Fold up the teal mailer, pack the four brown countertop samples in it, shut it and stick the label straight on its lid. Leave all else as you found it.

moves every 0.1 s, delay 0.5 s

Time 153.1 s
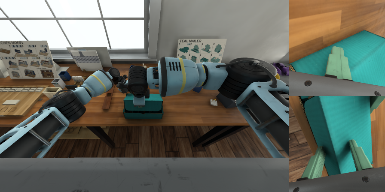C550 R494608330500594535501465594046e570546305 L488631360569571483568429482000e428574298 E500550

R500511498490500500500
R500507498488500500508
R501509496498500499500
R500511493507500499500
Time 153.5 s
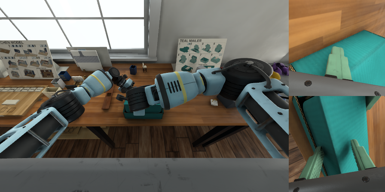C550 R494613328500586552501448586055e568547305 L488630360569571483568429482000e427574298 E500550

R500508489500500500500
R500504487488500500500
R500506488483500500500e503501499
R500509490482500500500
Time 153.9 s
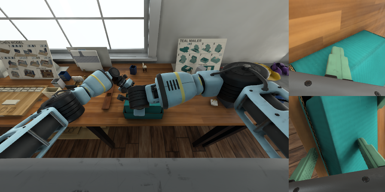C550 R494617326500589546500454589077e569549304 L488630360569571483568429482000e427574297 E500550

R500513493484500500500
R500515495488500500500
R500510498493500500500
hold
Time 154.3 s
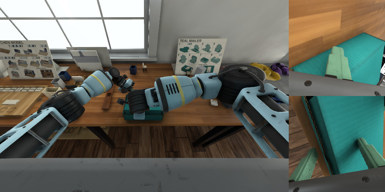C550 R494619322500594535501465594076e569551304 L488630360569571483568429482000e427574298 E500550

hold
R500505499
R500502498 L498498502
R500484496 L487485507500500501500
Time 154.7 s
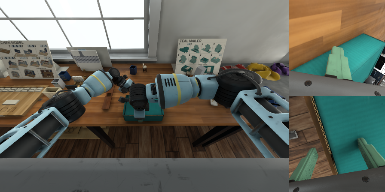C550 R494623320500598519501481598076e569554304 L488631360569571483568429482000e428574298 E500550

R503464493498502500463 L475472510500499502500
R512461497498508501500e514478500 L470469505501497505500
R522470501496514501500e521483498 L471473497501495509500
R531477505494520502500e528489496 L471474492501494512500
R537480508494524502500 L468473489502492514500e454476491
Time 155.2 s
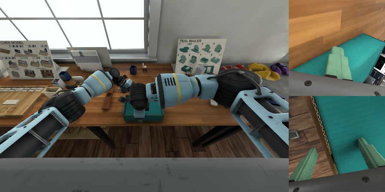C550 R494622320500598518501482598076e569553304 L488630360568571482569429482000e427572298 E500550

R543483508494525502500 L464472486502491516500e456472489
R546484508495524502500 L463471482502492516500e462472487
R548489507497519501492 L465476477501493516540e467476486
R549492506500512500500 L467479473501495515500
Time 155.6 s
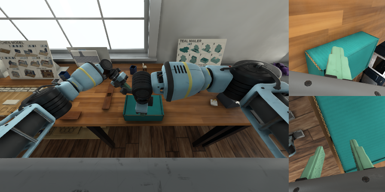C550 R501607319501599514516486598040e579545304 L475617362561578487576437485000e410566296 E500550

R550497504503506499500 L468485467500496513500
R550499503506499499500 L470489463500498512500
R550503501507495498500 L472493460499499511500
R551505500508493497500e539499468 L474495459499500510500
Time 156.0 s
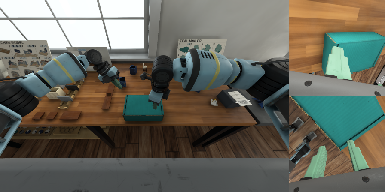C550 R520600323501600506551495586039e596543298 L459605355542591497590458495000e392554290 E500550

R550505500508491497500e538499464 L475495459499500510500
R550505500508490498500e537501460 L474496458499500510500
R551505500509491497500 L474496458499500510500
R551505500509491497500 L474496457499500510500e481493474
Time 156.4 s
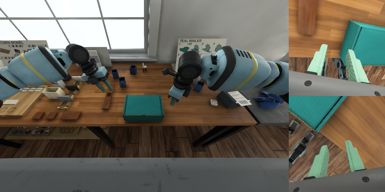C550 R542598324502599512555489583032e615543287 L445598339523597501597477500040e379548280 E500550

R550504500509491498500 L480495467499500507500e486492479
R549505499508491498500 L491498485499501503500
R550505500508491497500 L499500498499501501500
R549504501509491497500
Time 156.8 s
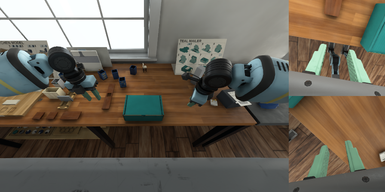C550 R568601324503596526542475587032e631543269 L432596319507600501600493501040e369545269 E500550

R550505500509491498500
R550504500509491498500
R550504500509491497500
R550504500509491497500
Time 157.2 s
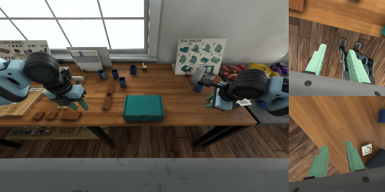C550 R587602324502593538530463588032e642544248 L427595310500600501600500501040e365543263 E500550

R549504499509491498500
R550504499509491498500
R549504499509491497500
R549504500509491497500e500501485
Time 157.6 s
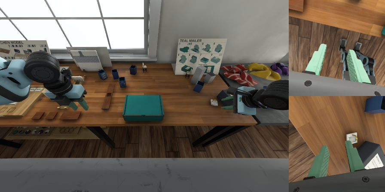C550 R609604325499586550516451585032e646544228 L427595310500600500600500501040e365543263 E500550

R548504500509491498500e500505490
R544503500508492498500e500505494
R538502499507493497500e501505498
R521501499504496498500
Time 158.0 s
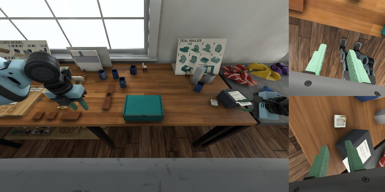C550 R631606325495579561502439579032e646543217 L427595310500600500600500500040e365543263 E500550

R506500500502499499500
hold
hold
hold
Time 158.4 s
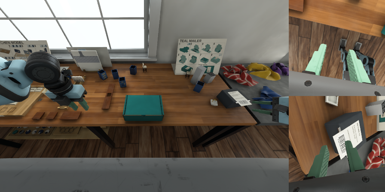C550 R652608325489571569491430571032e646545214 L427595310500600500600500500040e365543263 E500550

R500502503
R499514517500499500500
R498526531499498500500
R498528531
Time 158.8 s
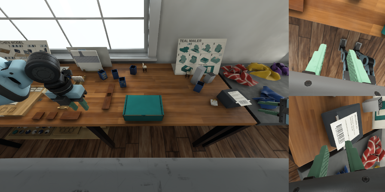C550 R655608324488569571489428568032e646546214 L427595310500600500600500500040e365543263 E500550

R498521523500500500468
R498510511
R499501503
R500494503
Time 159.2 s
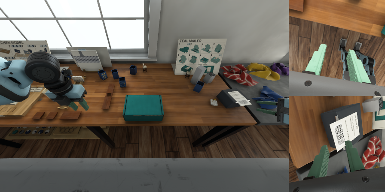C550 R655612330487569571488428568032e646546224 L427595310500600500600500500040e365543264 E500550

R499495505 L500501501
R499501504
R499501504
hold
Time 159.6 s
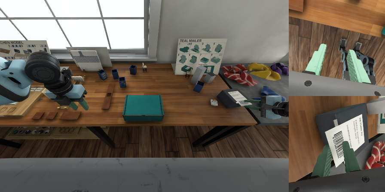C550 R654620337487570570488429569009e646547231 L427595310500600500600500500040e365543264 E500550

R500505501
hold
hold
R499500502 L514502515500500500482
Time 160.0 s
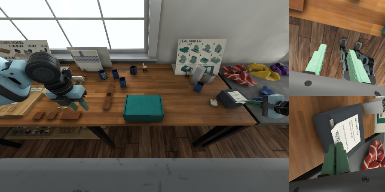C550 R654616338487568572488427567001e646546231 L427595310500600500600500500040e365543264 E500550

R499493503 L527505528
R499482506 L533506533
R499472506 L532506532
R499468505 L531505531
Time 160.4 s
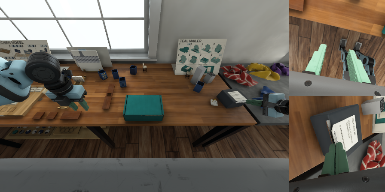C550 R654615338487568572488427567000e646546231 L427595310500600500600500500040e365543264 E500550

R498466504 L531506531
R492461499501500500500 L532506532
R483458494502500500500 L530506530
R469470493503501500500 L518503518
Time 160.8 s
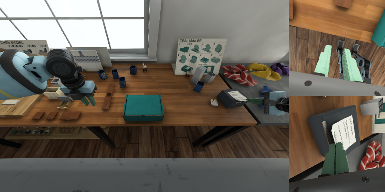C550 R653610340487569571488428568000e646546229 L438597321500600500600500500022e376544278 E500550

R455484494504501501500
R449494495505501501500e499503489
R448498496505502501500e500504494 Le499496499
R449501496505502501500e500503499
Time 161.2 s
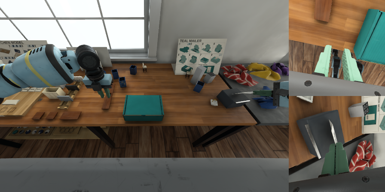C550 R651594340487569572488427568000e646544224 L452599335500600499600500501022e391546290 E500550

R449499497505501501500
R448504495504501501500
R448500497505502501500
R448501496505502501500
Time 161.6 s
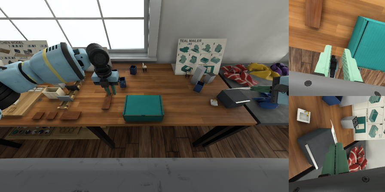C550 R631587337489564576489423563000e646545219 L455600338500600500600500500022e393546291 E500550

R449501497505501500500
R450500498505501500500
R450500500505502501500
R451500507505502501500e488497553
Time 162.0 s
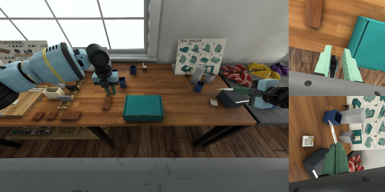C550 R608587336490558581492419557000e646545223 L455600338500600500600500500022e393546291 E500550

R451501514505502501500e482496561
R449500514505502500500e475499564
R445502509505502500500e468504565
R443502502505502500500e462507562
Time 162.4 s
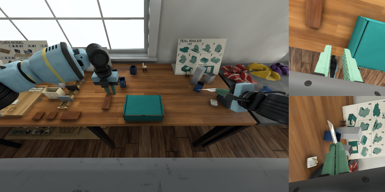C550 R583588334492551586494414550000e645545238 L455600338500600500600500500022e393546292 E500550

R443503496505501500500e455512557
R444504489505501501500e451517550
R447508482505502501500e447520545
R452509478505502500500
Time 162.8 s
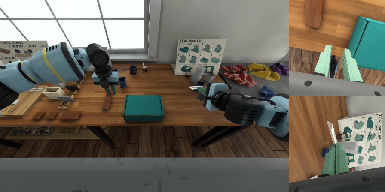C550 R563588339493545589495411545000e634545266 L455600338500600500600500500022e393546292 E500550

R456512478505502500500
R456511485505502500500
R452511492505501500500e442522519
R450511496505501500500e441518514
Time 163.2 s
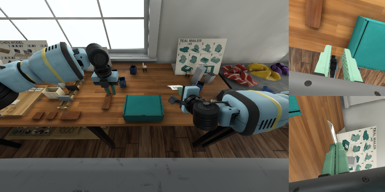C550 R538590336495538592497407538000e612551288 L455600338500600500600500500022e393545291 E500550

R454510496504501501500e446518507
R472506497502501501500e468511503
hold
R500500500
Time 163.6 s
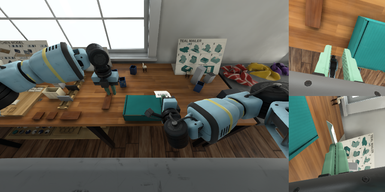C550 R518594328498531595499405531000e587562299 L455600338500600500600500500022e393546291 E500550

hold
R500503500 L502501503
R501514500 L511506515
R502524501 L520510525
